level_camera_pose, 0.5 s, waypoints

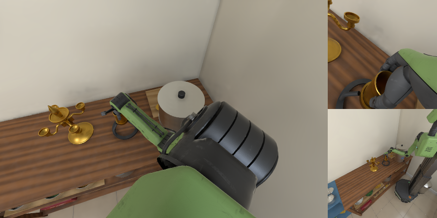R -268 663 418, -8 99 -9, -50 4 86, 49, tips 18 10 125, 24 72 125, 7 77 124, -10 42 56. Base. Camera 838, 0 83 56, 100 0 0
R433666354492599491450504586049t500500500i500500500m500500500r500500500 B500500500

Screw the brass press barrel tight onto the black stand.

R433664355493599490450505586058t500495500i500505500m500505500r500499501
